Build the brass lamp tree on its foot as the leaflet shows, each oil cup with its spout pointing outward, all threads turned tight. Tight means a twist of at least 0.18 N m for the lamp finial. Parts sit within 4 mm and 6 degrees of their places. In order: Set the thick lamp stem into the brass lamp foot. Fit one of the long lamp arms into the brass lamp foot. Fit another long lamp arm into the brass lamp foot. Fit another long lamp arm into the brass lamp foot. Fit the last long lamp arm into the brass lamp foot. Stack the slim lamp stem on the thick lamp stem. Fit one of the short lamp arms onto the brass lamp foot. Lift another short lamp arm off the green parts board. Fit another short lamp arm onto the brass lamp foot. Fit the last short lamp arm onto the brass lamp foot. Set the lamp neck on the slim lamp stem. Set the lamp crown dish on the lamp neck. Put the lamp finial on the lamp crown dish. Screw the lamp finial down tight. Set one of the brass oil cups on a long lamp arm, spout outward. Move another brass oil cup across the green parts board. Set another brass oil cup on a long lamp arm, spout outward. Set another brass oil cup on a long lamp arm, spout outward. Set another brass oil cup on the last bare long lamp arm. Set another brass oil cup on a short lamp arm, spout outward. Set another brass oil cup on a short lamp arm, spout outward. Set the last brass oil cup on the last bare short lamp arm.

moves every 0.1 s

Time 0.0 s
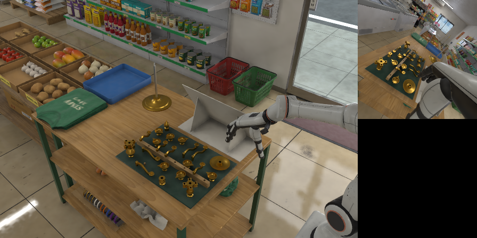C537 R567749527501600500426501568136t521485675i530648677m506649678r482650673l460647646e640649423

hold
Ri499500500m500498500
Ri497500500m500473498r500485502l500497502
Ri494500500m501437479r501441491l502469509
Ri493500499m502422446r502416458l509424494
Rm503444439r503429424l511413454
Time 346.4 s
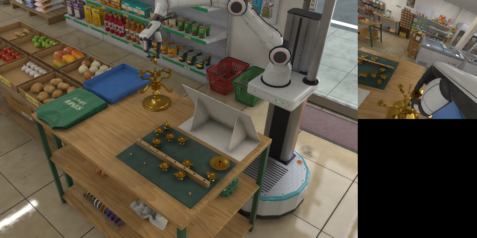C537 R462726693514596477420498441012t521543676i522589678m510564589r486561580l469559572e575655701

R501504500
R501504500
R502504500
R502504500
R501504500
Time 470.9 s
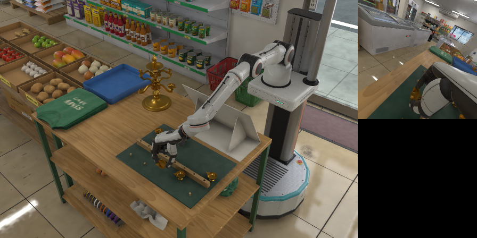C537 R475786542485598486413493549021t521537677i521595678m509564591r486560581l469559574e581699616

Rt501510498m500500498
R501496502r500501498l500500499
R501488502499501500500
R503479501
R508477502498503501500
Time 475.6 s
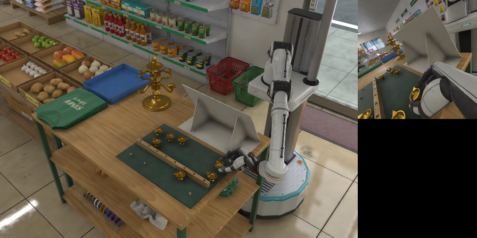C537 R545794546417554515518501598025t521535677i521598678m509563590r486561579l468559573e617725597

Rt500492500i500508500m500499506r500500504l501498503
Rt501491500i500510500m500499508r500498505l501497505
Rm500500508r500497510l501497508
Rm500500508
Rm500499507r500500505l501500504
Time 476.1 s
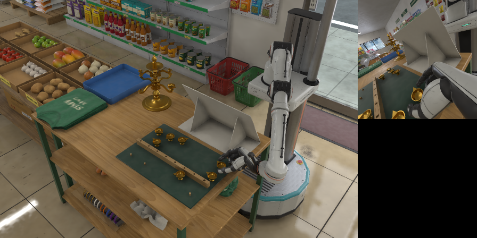C537 R545794546417554515518501598039t521525677i521608678m509562601r486558590l469556581e617725597

Rm500499506r500500503l501500502
R504497501r500500503l501500503
R511492500
R517487499r500499502l500500502
R520485499
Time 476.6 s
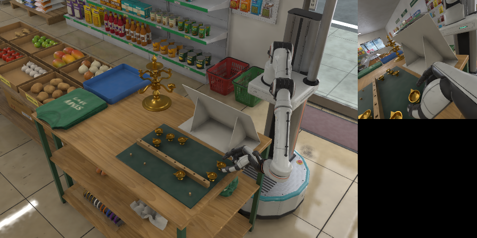C537 R550790545417554514518501598039t522525677i521608678m509562605r486557593l470556584e619720596

R520486499
R516488499
R510492500
R504497502
hold
hold
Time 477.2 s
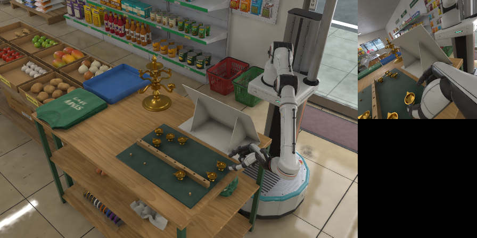C537 R556787544417554515518501598039t522525677i521608678m509562605r486557594l469556584e623715595

hold
hold
R491493503
R482487505
R480485506499497498500
R485488505499495497500
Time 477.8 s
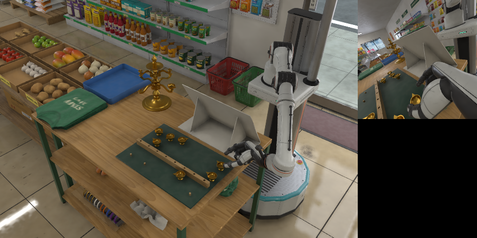C537 R550783545417555513516501599039t522525677i521608678m509562605r486557594l469556584e620709596

R493492504500496498500
hold
hold
hold
hold
Rt500496501i501506501m499500506
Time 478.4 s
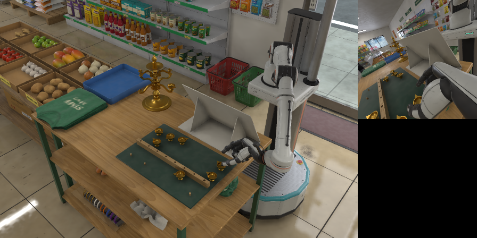C537 R549781545418556510513501599039t522525677i521608678m509562605r486557594l469556584e619704597

Rt499484502i504518502m498504528
Rt500472501i506532500m498533559
Rt501470499i510531498m498577563
Rt501478498m501573541
Rt500486497i506509498m502548512
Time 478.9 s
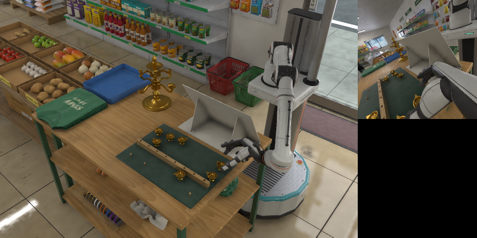C537 R549781545418556510513501599124t522491677i531646678m507627678r486557594l469556584e619704597

Rm502522500
hold
hold
R491498506
R480496512t500502501i500497501m500496501
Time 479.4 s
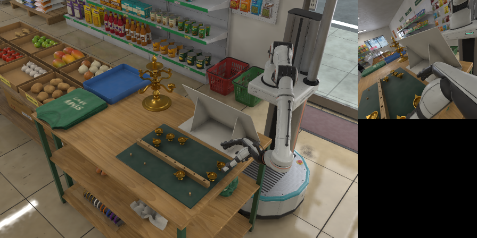C537 R547781546418556510513501599136t521484675i534648677m509649678r486557594l469556584e619703597

R467494520t500508501i500491500m500491500
R460493524t500512501i500488500m500488500
R455492527499500499500t500514501i500490499m500489500
R452491529499498498500i500490500m500488500
R455491528500491495500i500488500m500488500
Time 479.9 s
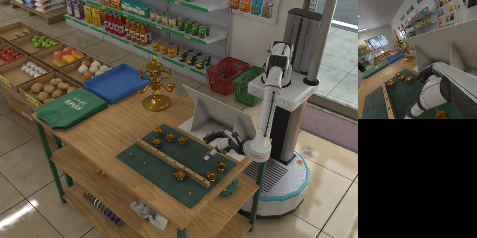C537 R525778558418557508511502599112t521499678i533632678m509633678r486557594l469556584e608691603

R462491525500485491500i500487500m500488500
R467490524501480488500t500501498i500488500m500488500
R469491523502476486500t500507499i500488500m500488500
R471492521504473485500t500511500i500488500m500488500
R471492520505473485500t500511500i500488500m500488500
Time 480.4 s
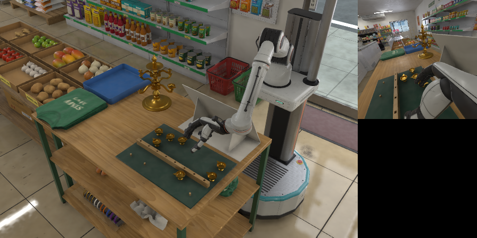C537 R507775569435574481472500596084t522507677i533612678m508614678r486557594l469556584e602665620

R471492518506474486500t500512500i500495500m500495500
R471492517508473487500t500511500i500496500m500495500
R470491517509472488500t500511500
R470492516510473489500t500504500i501500500m501500500
R469492515512473491500t500503500i500497500m500497500r500500499l501500499
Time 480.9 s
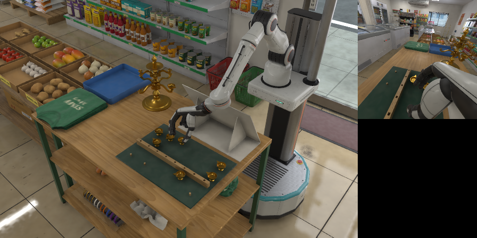C537 R493773577469590469429499570060t522523677i534605678m509606678r486557594l469556584e595653637

R469492515512473492500t500502500i500499500m500499500r499500500l501500500
R470492514512474494500t500505500
R472493513512474495500t500503500m500499500
R474495511513475497500i500501500m501500500
R474496511513476498500t500502500r501500500
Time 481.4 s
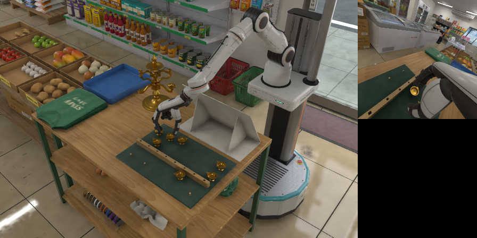C537 R479771585493598484404498528055t522527677i534604678m509604678r485557594l470556584e587654644

R476499510511479499500m500501500
R478503510509482500500
R483508509507487501500
R487513507505491502500
R492516504503494502500
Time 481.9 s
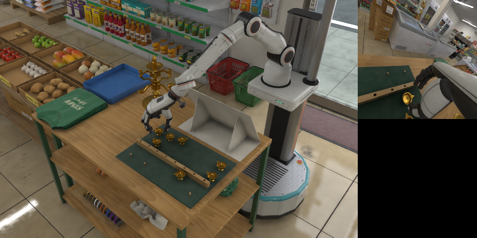C537 R468775591498600499400498498055t522528677i534604678m509605678r486557594l470556584e579660646

R496517502501497501500
R498512500
hold
hold
R501498501
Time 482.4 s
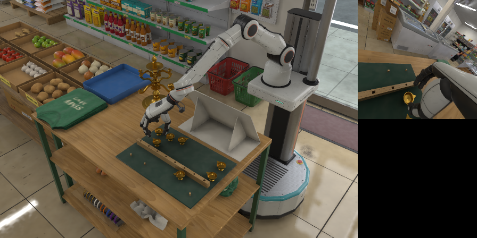C537 R467780591497600500400497495055t522528677i534604678m509605678r486557594l470556584e577663645

hold
R500503501t500501500
R500512500t500505499i500498499m500498499r500500499l500500499
R500521500501500500500t499502500i500498500m500498500r499500500l500500501
R501524500t500502500i500499500m500499500l500500501
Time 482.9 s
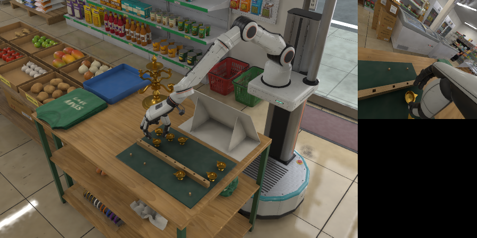C537 R467786591497600500400497495050t522532676i534603677m509603677r486557593l470555584e576666644

R501522501t500504499i500498500m500498500r500501498l500500499
R500515501t500499500i500501500m500501500r500500501l501500500
R500509501t500503500i500499500m500498500r500500499l500500499
R500504501t500499500r500500501l500500501
Rt500504500i500497500m500495500
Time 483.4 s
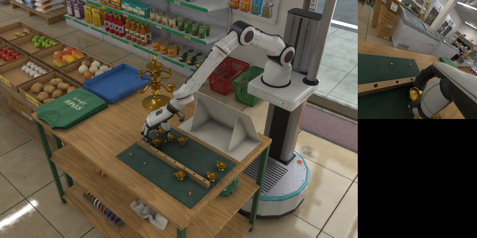C537 R467794591497600501400497495047t522533676i534602678m509602678r486557593l470555584e573670642

Ri500496500m500495500r500500501
hold
Rt500503500i500497500m500495500
Rt500498500i500496500m500495500
Rm500501500
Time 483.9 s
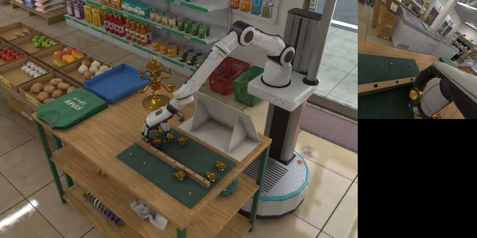C537 R466794591497600501400497495039t522536676i533596678m509595678r486557594l469555585e573670642

Ri500496500
Ri500496500m500503500
Ri500501500m500499500
Rt500505500i500500499m500497500r500500499l501500499
Rt500509499i500499499m500495499r500500496l501501496
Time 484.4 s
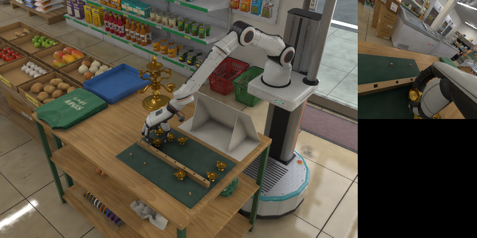C537 R466794591497600501400497495039t522535677i534594677m509595678r486557593l470556584e573670642

Ri500497500
Rt500508499i499495500m500496499r500500496l501501496
R501491500r500500496l501501496
R501482501i499494499m500495499r500500496
R500472504t501509499i499494499r500501496l500501497
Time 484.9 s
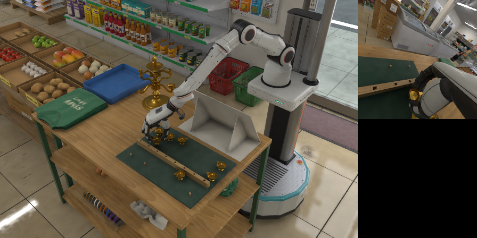C537 R466789591497600501400497495036t521536677i533594678m509593678r486557586l470557578e574668643

R498468509t501509498r500501496l500501497
R493467519500499500500
R489469529r500501496l500501497
R486472540
R483473547499499499500r499501497l500501497
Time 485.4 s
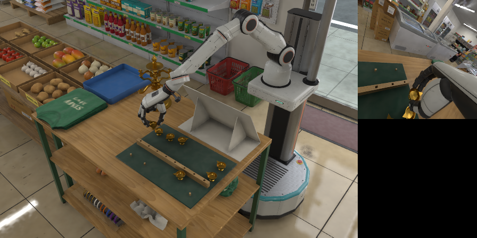C537 R461773606497600501400497494036t522536677i533594678m509593678r486558581l469559574e577659652

R481473551
R480473551500499500500i500494498r499502499
R480472552500499500500
R480473552
R480473551500499499500
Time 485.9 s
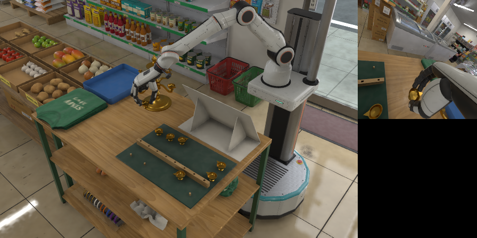C537 R450759634498600499400498493036t521536677i534593678m509593678r485560580l469559572e577654665

R481473552
R481473552500498500500
R482473552
R482474553500499500500
R483475552500499500500
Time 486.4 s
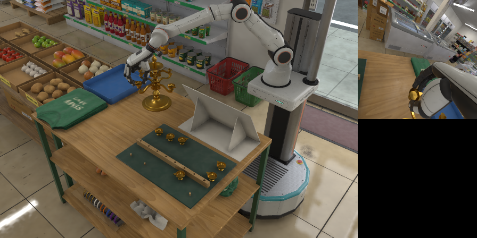C537 R439745663499600499401499490036t521536677i534593678m509593678r485560580l469559572e574654677

R483476555500499500500
R486478554499499500500
R489482551
R491485545500499501500
R495490541
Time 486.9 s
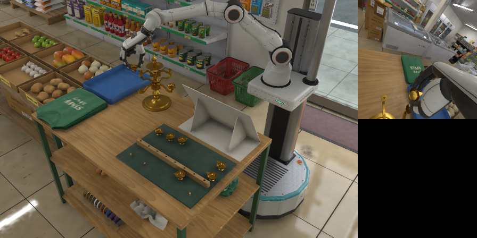C537 R432736690499600498401499488036t521536677i534593678m509593678r485560580l469559572e568660689

R499494536
R502499531500500500500
R505504527
R510512526
R513518528
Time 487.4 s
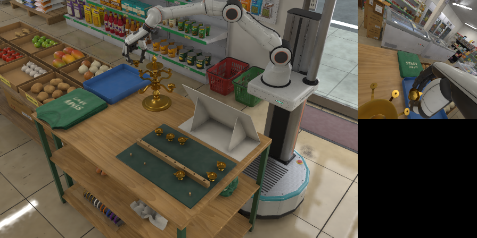C537 R435739707499600498401499487036t521536677i534593678m509593678r485560580l469559572e568662696

R512524526500499500500
R509528520
R506526511
R504521504
R502511501
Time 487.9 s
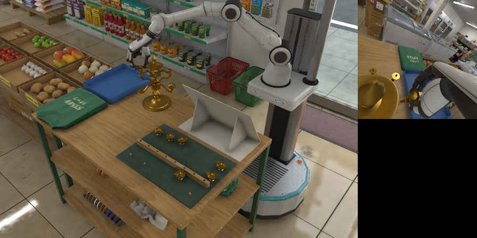C537 R438753714500600498401500486036t521536677i534593678m509593678r485560580l469559572e568663700

hold
hold
hold
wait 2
R502498499
hold
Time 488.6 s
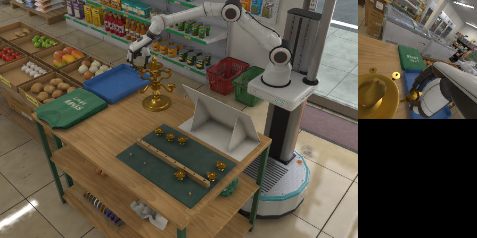C537 R438753714500600498401499486036t521536677i534593678m509593678r485560580l469559572e568663700

R502498499
hold
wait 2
R501500500500497500500
R500502501500493500500t502510498m500497499r500501499
R501503502
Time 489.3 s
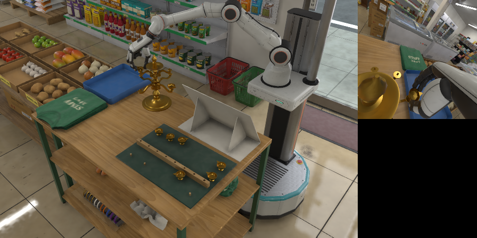C537 R438753714500600498402500481036t522536677i534593678m509593678r486560580l469559572e567664701

R502504501499498500500
R502503500
R501504500
R501503500
R501504499
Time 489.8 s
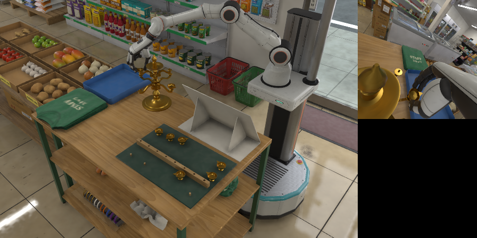C537 R438756714500600497402500480036t522536677i534593678m509593678r486561579l469559572e566666702

R502503499
R502502500
R501501500
R501501500
hold
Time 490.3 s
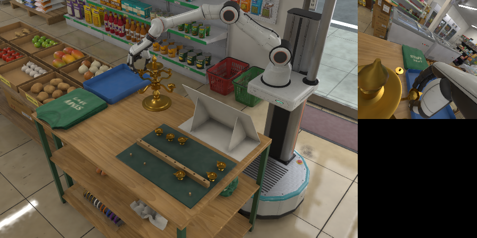C537 R438758714500600497402500480036t522536677i534593678m509593678r486561579l469559572e566666702

hold
R502499500t501507499i499495499
Rt500503500i500498500m500499500
Rt500499500i500501500m500501500
Rt500499500i500501500
Rt500498500i500502500m500502500
Rt500498500i500502500m500503500
Rt500495500i500506500m500506500r500499501l500499501
Rt500497500m500506500r500500505l501498505
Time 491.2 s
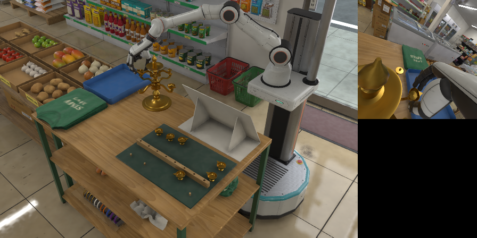C537 R438758714500600497402500480046t522531677i534599678m509599678r486560580l469559572e566666702

Rr500498505l500498504
Rt500501500r500497509l501498508
R501497500r500499506l500499505
R501487499r500500505l501500505
R502475499t499499500i500501500m500501500r500500503l501500502
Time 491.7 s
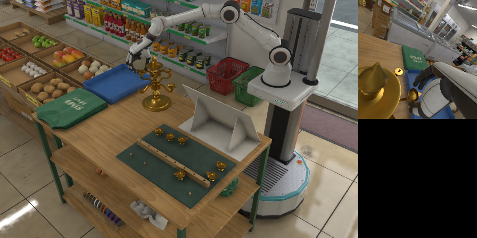C537 R438755714500600497402500480048t522532677i534601678m509602678r486558590l469557581e567666702

R501461495500499501500t499495500i500505500m500505500r500500503l501500502
R500454490500498500500l500500502
R499456480500496500500r500499502l500499502
R498462470500493500500
R497469458500489500500l501499501
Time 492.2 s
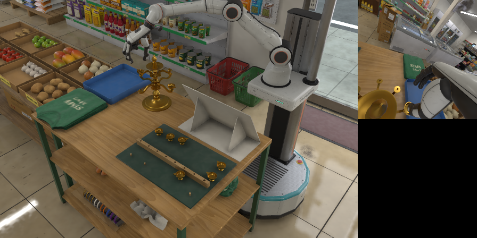C537 R437734703499600497404499471058t521527677i534606678m509606678r486557593l469555584e569662698

R496473449500486500500
R496477446500483500500
R496479447500481500500
R499482452500482500500
R504487456499484500500
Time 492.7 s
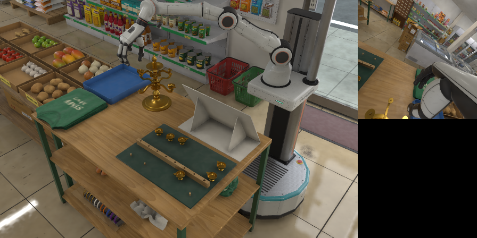C537 R434723676500600499418499443058t521527677i534606678m509606678r486557594l470555585e562670691

R509490457499485500500
R512492454499484500500
R516495452499483500500
R520498451499482500500
R526501448499480500500
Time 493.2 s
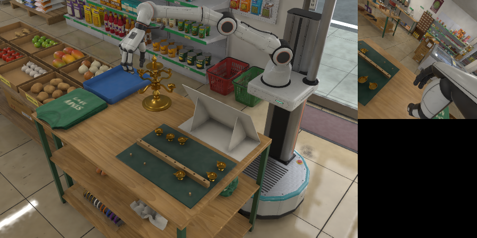C537 R442720649500600499441499419058t521527677i534606678m509606678r486557594l470555585e559674683

R530504447499479500500
R534506446499479499500
R535508448499479500500
R537510449499479500500
R539512449500478499500
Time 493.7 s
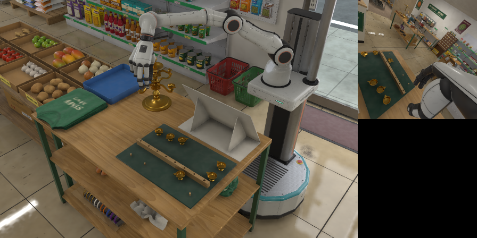C537 R459725621500600498477498403058t521527677i534606678m509606678r486557594l470555585e564668672

R541513450500478499500
R542515452499478499500
R542514453499479500500
R541516452499479500500
R542515452500480499500
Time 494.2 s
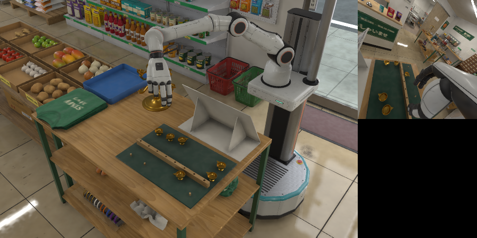C537 R481733594500600498518498402058t521527677i534606678m509606678r486557594l470555585e568666661

R541515454500483499500
R542515453499487499500
R540515454499492499500
R540515454499496499500
R540515454
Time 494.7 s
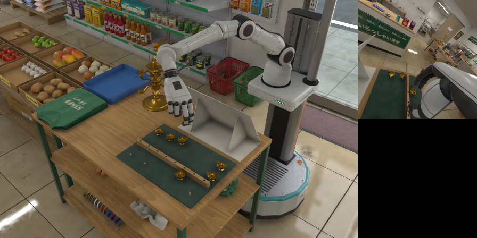C537 R502742567501600499536498407058t521527677i534606678m509606678r486557594l470555585e573665649

R542515453
R540515454500500500500
R538515457
R536518459
R531521465
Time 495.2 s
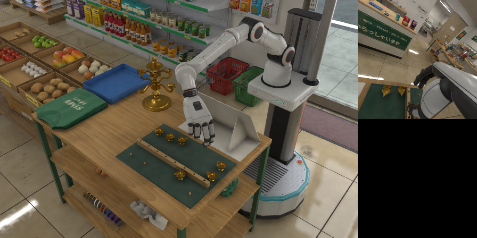C537 R523752543502600500536499407058t521527677i534606678m509606678r486557594l470555585e582663638

R527525469
R522531475
R518535480
R511538486
R507541491
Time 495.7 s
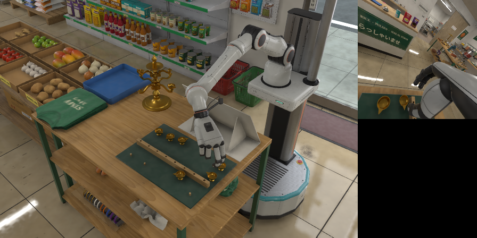C537 R533771531502600500536499407058t521527677i534606678m509606678r486557594l470555585e584669630

R503536497
R500527500
R499514502
hold
hold
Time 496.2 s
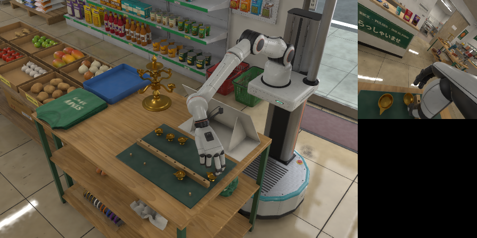C537 R533780530501600499536498407058t521527677i534606678m509606678r486557594l470555585e582674627

hold
hold
hold
R500500502
R499500502
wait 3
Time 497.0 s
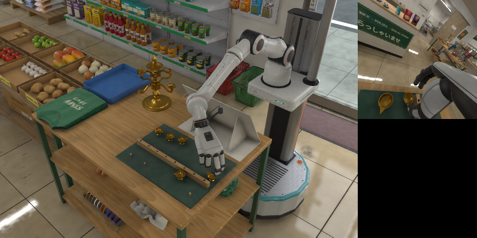C537 R533781530501600499536498407058t521527677i534606678m509606678r486557594l470555585e582674627

R501508501t500502500i499499500m500499500
R501518501499501500500t501506499i499497499m500497499r500501499l500500499
R500525501t500503500i500497500m500497500r500500501l500501500
R500524500t500503500i500498500m500498500r500501500
R501520500t500499500r500500501l500500501
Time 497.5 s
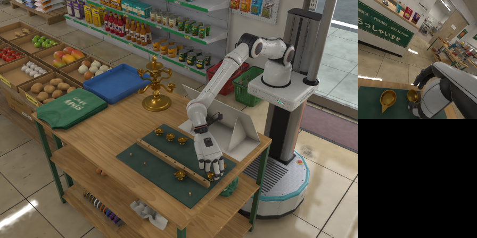C537 R533790530502600498535498406051t521530677i534603678m509604678r486557594l470556584e580679626

R501512500t500502500i500498500m500497500
R500505501t500505500i500495500m500495500
R500501502i500495500m500495500
R500500502t500505500i500495500m500495500
Rt500504500i500495500m500495500
